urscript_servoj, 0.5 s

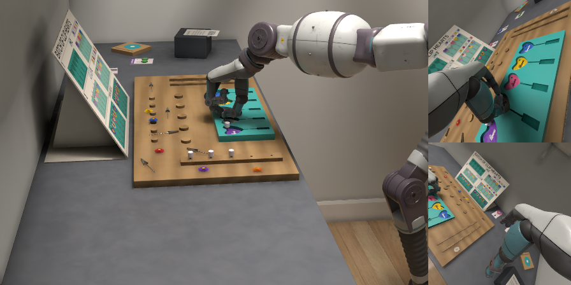R joints 26 143 -35 123 -22 7 153, 538 -547 283, 0 0 -100, 100 0 0, 119, tips 21 -14 152, 30 130 154, 6 130 155. L joints 101 28 -92 98 57 -44 15, 734 -110 39, 15 1 -99, -46 88 -7, 0, tips 23 -45 133, 27 -70 136, 9 -56 79. Torso joints 441. Camera 1542 1374 696, -43 -81 -40, -88 47 0
servoj([0.4592, 2.4915, -0.6083, 2.1461, -0.3905, 0.1160, 2.6714]) # right
rq_move(0) # right
set_thumb([0.021, -0.014, 0.152]) # right
set_index([0.030, 0.130, 0.154]) # right
set_middle([0.006, 0.130, 0.155]) # right
servoj([1.7635, 0.4873, -1.6102, 1.7125, 0.9906, -0.7686, 0.2636]) # left
rq_move(255) # left
set_thumb([0.023, -0.045, 0.133]) # left
set_index([0.027, -0.070, 0.136]) # left
set_middle([0.009, -0.056, 0.079]) # left
set_torso([0.441])

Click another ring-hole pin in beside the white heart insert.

servoj([1.7617, 0.4866, -1.6100, 1.7102, 0.9911, -0.7674, 0.2621]) # left
rq_move(253) # left
set_thumb([0.023, -0.043, 0.133]) # left
set_index([0.027, -0.071, 0.135]) # left
set_middle([0.009, -0.055, 0.080]) # left
